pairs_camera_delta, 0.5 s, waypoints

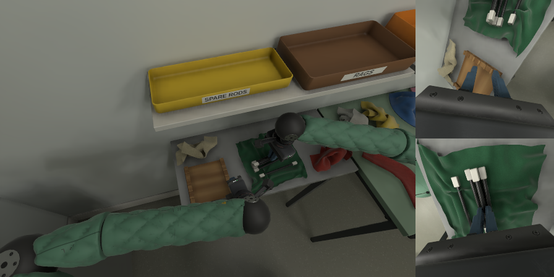R 258 72 780, 2 52 85, -41 -78 48, 6. L 96 166 688, -6 -11 99, 39 91 12, 34. Base. Camera 748, -3 -52 -85

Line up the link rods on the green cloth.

R: position x=+0 y=+2 z=+2 grip=+3 | base forward=+0 left=+0 turn_left=+0.0
